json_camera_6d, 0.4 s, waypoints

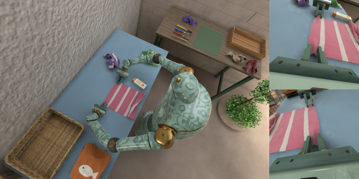R -157 -67 1270, -42 90 8, -90 -43 9, 22. L -264 131 1162, 31 -48 82, 90 43 -8, 22. Base. Camera 1148, 12 -42 -90
{"right": {"position": [-0.157, -0.067, 1.270], "rotation": [-0.120, 0.035, -0.992, -0.898, -0.430, 0.093], "gripper": 0.022}, "left": {"position": [-0.264, 0.131, 1.162], "rotation": [0.311, -0.765, -0.564, 0.900, 0.428, -0.085], "gripper": 0.022}, "base": [0.000, 0.000, 0.000]}

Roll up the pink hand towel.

{"right": {"position": [-0.157, -0.066, 1.271], "rotation": [-0.115, 0.034, -0.993, -0.901, -0.424, 0.090], "gripper": 0.017}, "left": {"position": [-0.265, 0.132, 1.163], "rotation": [0.311, -0.768, -0.560, 0.898, 0.430, -0.091], "gripper": 0.017}, "base": [0.000, 0.000, 0.000]}
